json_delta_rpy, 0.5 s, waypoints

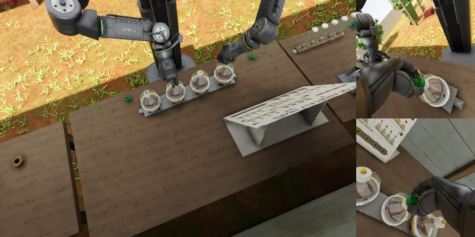R 506 -110 154, 0 0 -100, 99 -11 0, 23, tips 12 20 104, 20 57 105, 5 56 105, -9 35 47, -18 35 43. L 502 139 154, 0 0 -100, 50 87 0, 24, tips 12 -20 104, 20 -57 105, 5 -56 105, -8 -35 48, -19 -34 43. Base. Camera 957 -201 841, -38 6 -92, 35 93 -8

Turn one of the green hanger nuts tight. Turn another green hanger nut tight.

{"right": {"position": {"x": -2.9, "y": 0.8, "z": 0.4}, "rotation": {"roll": 0.2, "pitch": 0.5, "yaw": 52.9}, "grip": 0.42, "thumb": {"thumb_x": 0.0, "thumb_y": -5.3, "thumb_z": 0.0}, "index": {"index_x": 0.0, "index_y": 5.6, "index_z": 0.0}, "middle": {"middle_x": 0.0, "middle_y": 5.8, "middle_z": 0.1}, "ring": {"ring_x": 0.0, "ring_y": -1.0, "ring_z": 5.0}, "little": {"little_x": 0.0, "little_y": -1.0, "little_z": 4.0}}, "left": {"position": {"x": -0.4, "y": 0.4, "z": 0.0}, "rotation": {"roll": 0.4, "pitch": -0.4, "yaw": 52.4}, "grip": 0.43, "thumb": {"thumb_x": 0.0, "thumb_y": 5.2, "thumb_z": 0.0}, "index": {"index_x": 0.0, "index_y": -5.8, "index_z": 0.1}, "middle": {"middle_x": 0.0, "middle_y": -5.6, "middle_z": -0.1}, "ring": {"ring_x": 0.0, "ring_y": 1.1, "ring_z": 5.4}, "little": {"little_x": 1.0, "little_y": 1.1, "little_z": 5.0}}, "base": {"forward": 0.2, "left": 0.0, "turn_left": 0.0}}
